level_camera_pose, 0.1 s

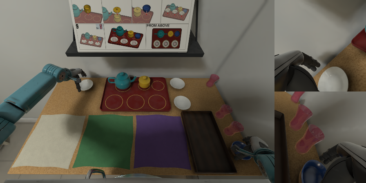R 467 579 125, 5 100 4, 74 -7 67, 88, tips 15 -3 125, 21 100 126, 4 100 125. L -342 548 500, 0 100 7, 0 7 -100, 96, tips 15 12 123, 21 -106 124, 4 -106 126. Base. Head 0 52. Camera 613, 0 79 61, 100 0 0
R617645281505600504574493567088t500500500i500500500m500500500 L414637375500600507500507400096t500500500i500500500m500500500 B500500500 E500500

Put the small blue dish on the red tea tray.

R617646281505600505574493567089t500499500i500498500m500499500
